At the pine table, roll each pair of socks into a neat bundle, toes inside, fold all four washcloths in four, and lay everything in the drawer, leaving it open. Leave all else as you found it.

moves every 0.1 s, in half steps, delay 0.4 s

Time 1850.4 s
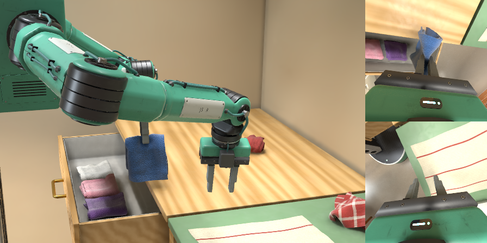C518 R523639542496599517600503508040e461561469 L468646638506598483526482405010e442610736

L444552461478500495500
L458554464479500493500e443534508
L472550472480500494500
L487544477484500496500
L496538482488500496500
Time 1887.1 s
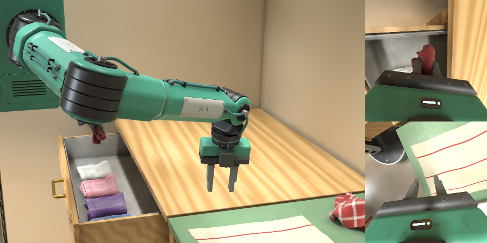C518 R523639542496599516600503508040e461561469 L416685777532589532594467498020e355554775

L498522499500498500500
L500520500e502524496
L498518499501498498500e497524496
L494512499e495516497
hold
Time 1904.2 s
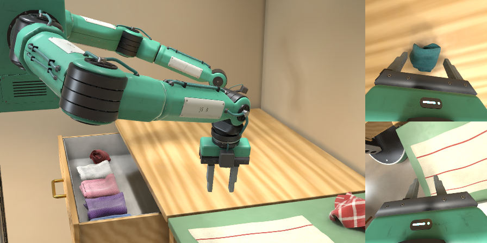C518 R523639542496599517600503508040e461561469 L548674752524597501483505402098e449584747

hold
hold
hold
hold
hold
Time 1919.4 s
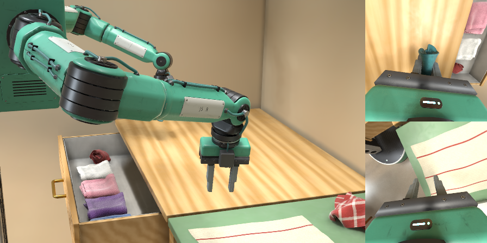C518 R523639542496599516600503508040e461561469 L477659759496599486401495489020e394566777

L437502512500528504500
L460500506501518503500
L486498501
L498498499500502500500
hold
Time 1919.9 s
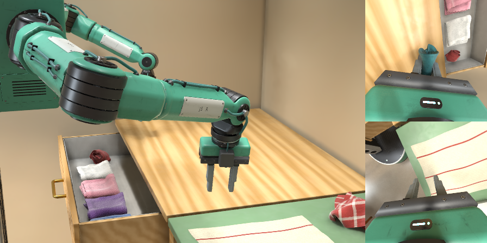C518 R523639542496599516600503508040e461561469 L459660763489599488402491517020e381563778

hold
L473498504500512500500
L446498508499524502500
L432500509501530503500
L431504511503532504500
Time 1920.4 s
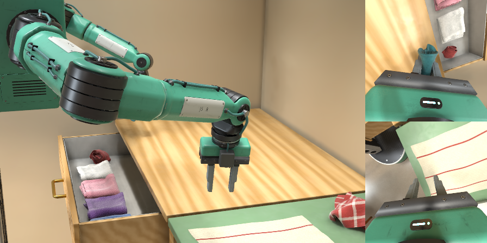C518 R523639542496599516600503508040e461561469 L456660764488599489403491523020e380563778

L431506511502532505500
L429508510500532504500
L426508511500530504500
L426510511502530505500
L429510510502532505500
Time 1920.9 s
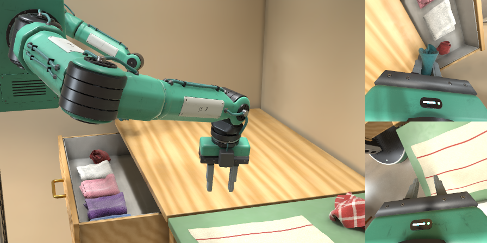C518 R523639542496599516600503508040e461561469 L443661766484598493410489542020e371561778

L430512508500532504500
L432514509501530503500
L434516508503530504500
L441516505502530505500e474492493
Re501506503 L445516505502530505500e474496493
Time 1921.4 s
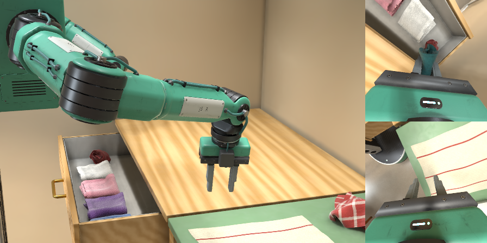C518 R523639542496599516600503508040e461561469 L422664769478597499429484568020e358556776

L452516504500532504500
L460518503501530503500
L463522501501524503500
L470524500501518503500
L473528499501512503500
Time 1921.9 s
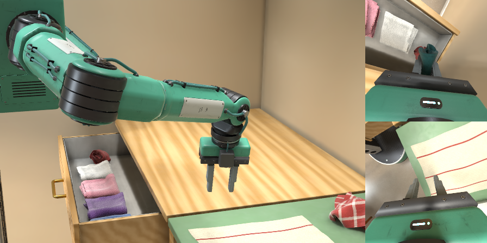C518 R523639542496599517600503508040e461561469 L406669770475596507451481585020e350554773

L476534499499506502500
L479540498499504502500
L481544497499504502500
L483548498499504502500
L487550500499506502500
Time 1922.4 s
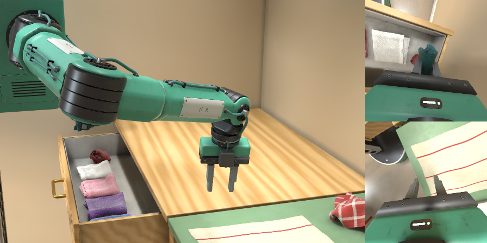C518 R523639542496599516600503508040e461561469 L398676771474596512468479592020e351554774

L488552498
L492550498500504500500
L496532498
L498510499
hold
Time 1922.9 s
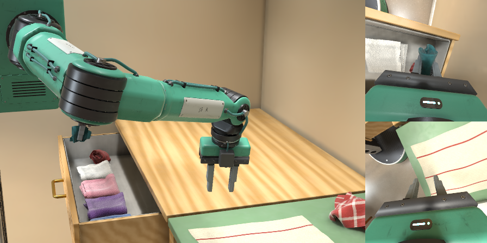C518 R523639542496599516600503508040e461561469 L394689770472595513472480594020e360560776

hold
hold
hold
L501500498
hold
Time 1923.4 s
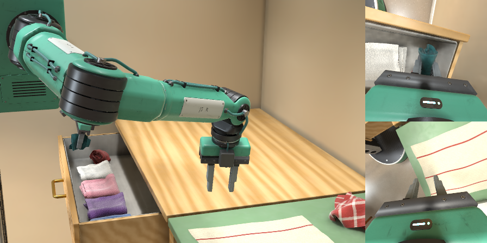C518 R523639542496599516600503508040e461561469 L393695770473595513474480594020e363562776

hold
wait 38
L495512502
L492526502501500503500e529512504
L490530502e530518503
L494528503500502500500e524516501
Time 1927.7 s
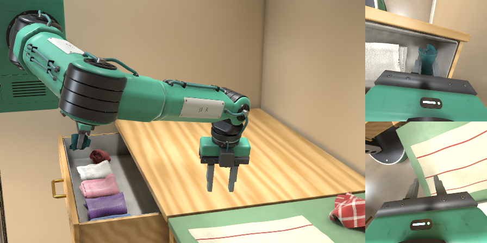C518 R523639542496599516600503508040e461561469 L393695770473595513474480594020e363563776

L488526501
L493524501
L494522499
L496520500
L498518499
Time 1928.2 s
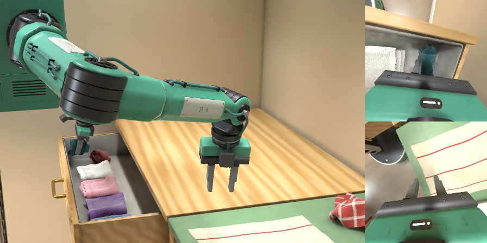C518 R523639542496599516600503508040e461561469 L391702771472595513474479594020e369566777

L498518499
L498516499
L497514496
L497514496
L499512497
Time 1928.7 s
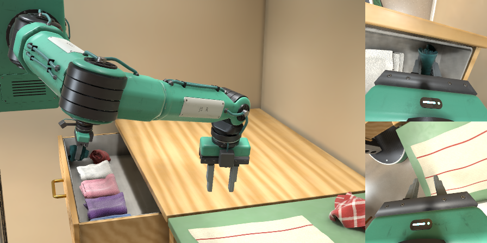C518 R523639542496599516600503508040e461561469 L391708771472595513474479594020e373570777

L499510497
L499508497
L499506497
hold
L498498499
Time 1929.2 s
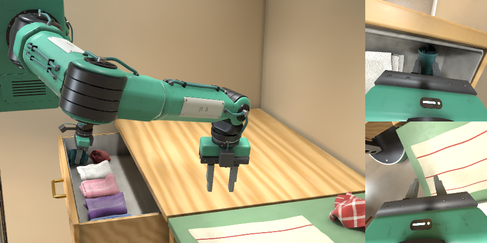C518 R523639542496599516600503508040e461561469 L390712770472595513474479594020e375573776

hold
hold
L498500499499500502490
hold
hold
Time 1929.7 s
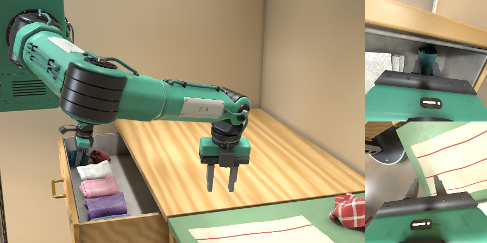C518 R523639542496599516600503508040e461561469 L390713770472595513474479594020e376574776

L497498501
hold
L498498499501500498510
L500498500500500500509
L500498500500502500500
L500498500500502500507
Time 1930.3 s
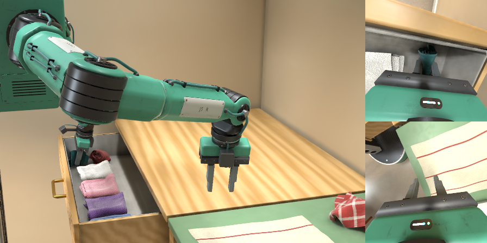C518 R523639542496599516600503508040e461561469 L390713770471595513474479594016e376574776

hold
hold
hold
hold
hold
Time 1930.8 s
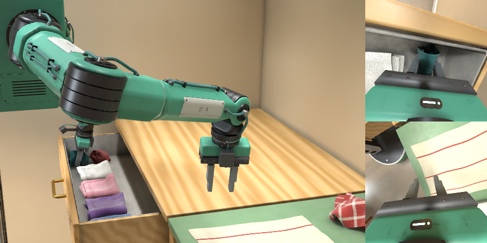C518 R523639542496599516600503508040e461561469 L391713770471595513475479595033e376574776

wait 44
L498498499500500500508
hold
hold
hold
L498498499500500500508
hold
hold
hold
